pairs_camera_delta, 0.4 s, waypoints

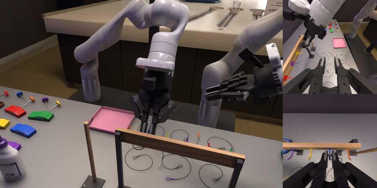R 18 86 571, -19 98 -11, -95 -16 26, 10. L 197 -3 599, -82 24 52, 37 -48 80, 24. Camera 603, 0 -86 -52

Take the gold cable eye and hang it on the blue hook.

R: position x=+0 y=+0 z=+0 grip=+20 | L: position x=+0 y=+0 z=+0
